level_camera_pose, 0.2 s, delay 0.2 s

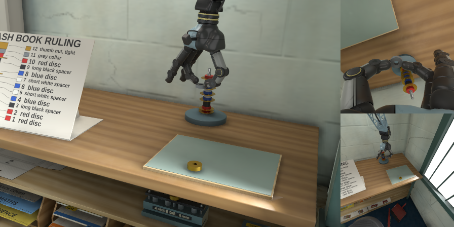R 102 233 987, -3 100 3, -73 -4 69, 25, tips 0 -28 158, 30 101 174, 0 21 160, -30 95 176. Base. Camera 385, 1 32 95, 100 -5 0
R526558497497600503427496569025t500500500i500500500m500500500r500500500 B500500500

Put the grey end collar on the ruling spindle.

R532542516497600503427496568010t500505497m500492496r500499500
